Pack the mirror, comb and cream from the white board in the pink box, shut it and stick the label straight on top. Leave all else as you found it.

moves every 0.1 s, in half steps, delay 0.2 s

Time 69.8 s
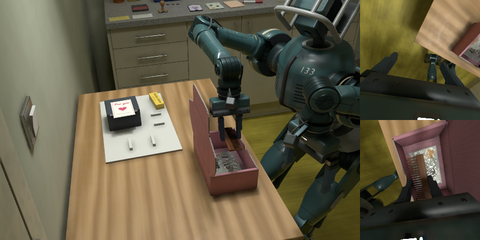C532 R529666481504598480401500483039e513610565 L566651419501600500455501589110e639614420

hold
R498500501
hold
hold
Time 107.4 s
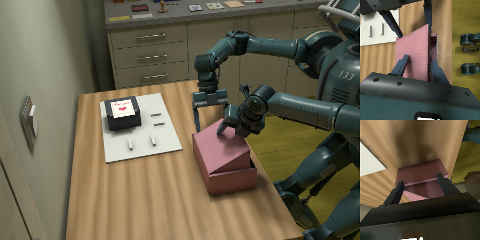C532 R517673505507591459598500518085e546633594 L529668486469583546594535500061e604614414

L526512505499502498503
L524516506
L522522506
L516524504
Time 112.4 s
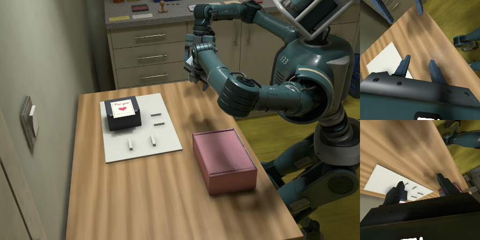C532 R508656591486591462594500466085e569623661 L506658556493580560575544451044e529613452

L393486434520518534500
L393486434522518535500
L395486433522516535500
L394486431520516536500
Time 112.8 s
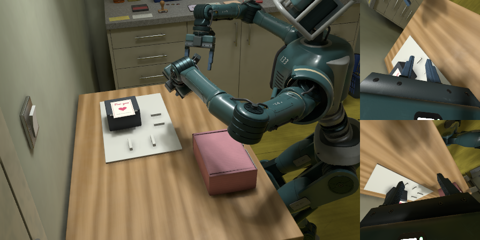C532 R508656590486591462594500466085e569623661 L483655542483567573555567451030e534626441

L395486433520518536500
L397486435520518536500
L407486440519516532500e473514522
L422488449516512529500e473508524
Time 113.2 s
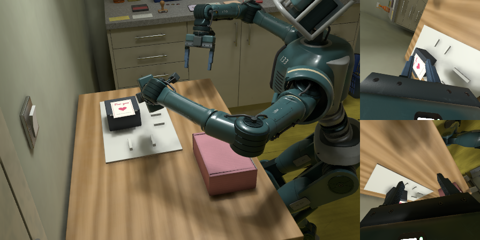C532 R508656590486591462594500466085e569623662 L460652527478549585529586458030e535633439

L443490464512508522500
L463494477508506512500
L482498488
L495500497501500502500
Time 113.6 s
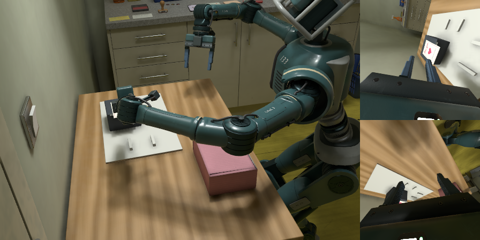C532 R508656590486591462594500466085e569623662 L445650517478535591510594466030e529636444

hold
hold
L501510502502498501500
L499520504507498502500
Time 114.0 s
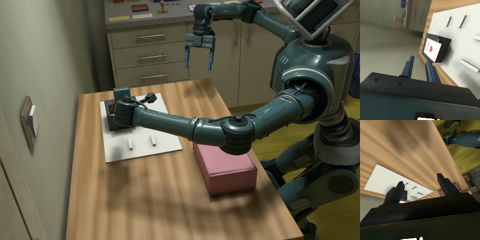C532 R508656590486591462594500466085e569623662 L444650517479534592508594467030e528637445

L498538509516498504500
L497552513522498506500
L498562515524498506500
L498562517524496506500
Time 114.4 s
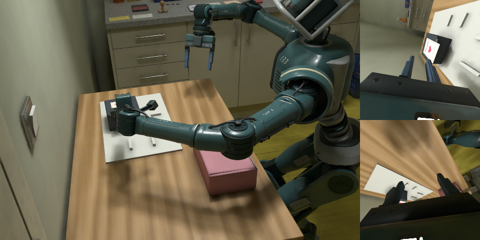C532 R508656591486591462594500466085e569623662 L444656518477526594506597475030e528640444

L497556521522496506500
L494546524518498505500
L493528529511500503500
L492514533504500501500
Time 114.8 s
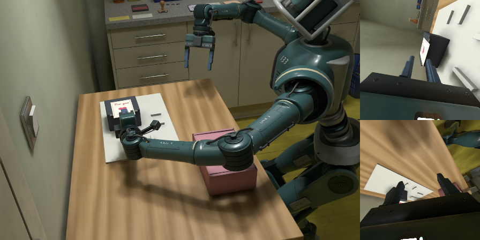C532 R508656590486591462594500466085e569623662 L443669522474508596502600492030e528650445

L491504536
L490500534
L492498525
L495500514
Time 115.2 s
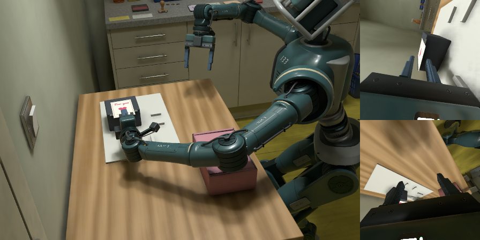C532 R508656590486591462594500466085e569623662 L442672530474505596501600496030e525654449

L498500507
hold
hold
L500500500500500500470
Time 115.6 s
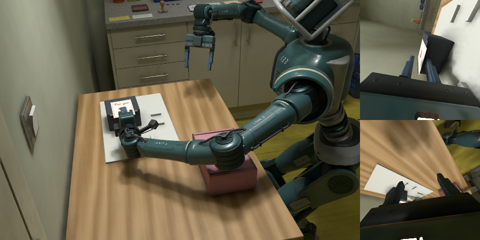C532 R508656590486591462594500466085e569623662 L441672533474505596501600496030e523654451

hold
hold
hold
hold
hold
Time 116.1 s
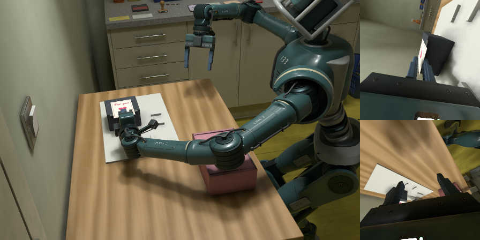C532 R508656590486591462594500466085e569623662 L441672533474505596501600496009e523654451

hold
hold
L500496500
L501492502
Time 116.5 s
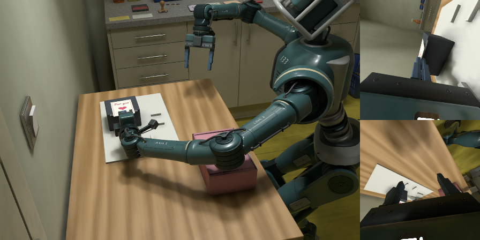C532 R508656590486591462594500466085e569623662 L441672533474505596501600496000e523654451

L499486504
L498480507
L497472513
L496462518
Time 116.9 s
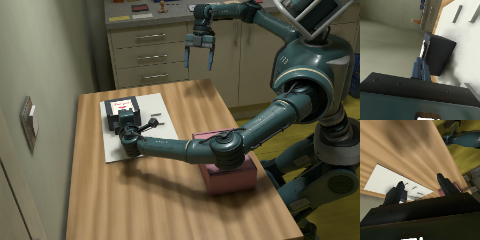C532 R508656590486591462594500466085e569623662 L441670533474505596501600496000e523653451

L496450518
L496440516e493470504
L499436511e494466502
L500436506
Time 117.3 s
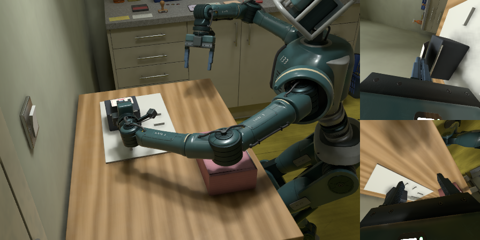C532 R508656591486591462594500466085e569623662 L440662536474505596501600495000e522650452

L499450502
L500466500
L500484500
hold
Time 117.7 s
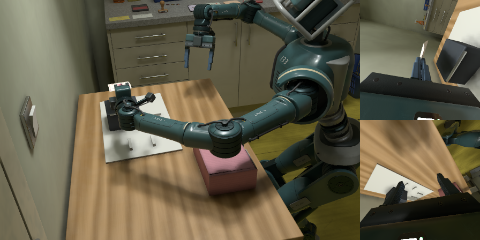C532 R508656591486591462594500466085e569623662 L439649538474505596501600495000e522644452

hold
hold
hold
B499501503
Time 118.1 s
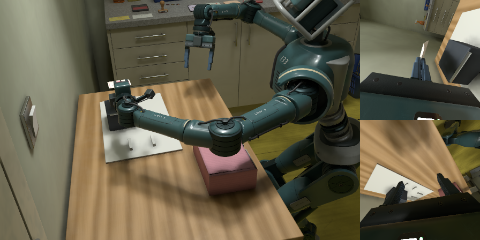C532 R508656590486591462594500466085e569623661 L439647538474505596501600495000e522643452

B496503513
B493505528
B489507542
B485510554
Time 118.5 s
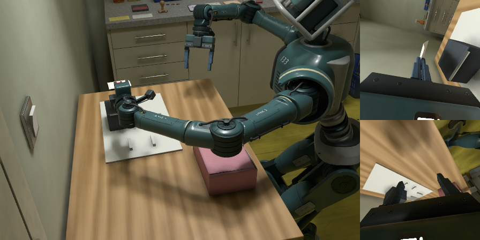C532 R508656588487591462595500467085e567623660 L440647535472505596501600495000e524643450

B482511563
B481512569
B480513572
B480513572
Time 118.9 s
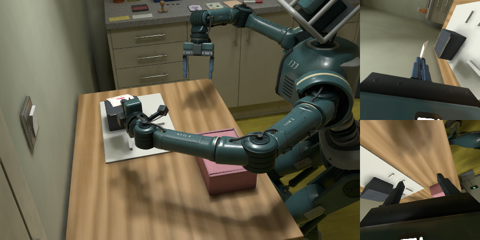C532 R508656566493591460598500482085e555623646 L449647502458505590502600496000e545643432

B481512569
B483511563
B485509554
B489507542
